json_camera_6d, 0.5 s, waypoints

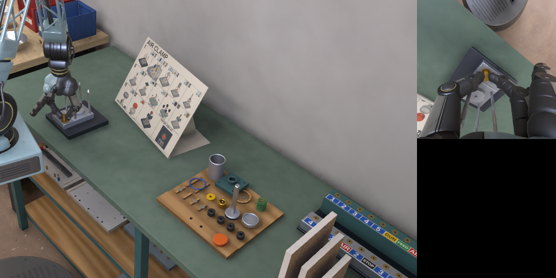R -536 -92 1852, -10 79 61, -97 -21 10, 6, tips 0 -16 175, 30 106 172, 0 13 178, -30 106 172. Camera 1187, 10 -78 -61
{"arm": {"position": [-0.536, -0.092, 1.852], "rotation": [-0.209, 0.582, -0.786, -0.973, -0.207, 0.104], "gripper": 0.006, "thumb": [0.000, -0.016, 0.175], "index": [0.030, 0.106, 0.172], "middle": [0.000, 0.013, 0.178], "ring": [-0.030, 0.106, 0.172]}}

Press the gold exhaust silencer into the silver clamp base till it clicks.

{"arm": {"position": [-0.538, -0.078, 1.862], "rotation": [-0.208, 0.582, -0.786, -0.973, -0.208, 0.104], "gripper": 0.000, "thumb": [0.000, 0.013, 0.159], "index": [0.030, 0.109, 0.170], "middle": [0.000, -0.032, 0.148], "ring": [-0.030, 0.109, 0.170]}}
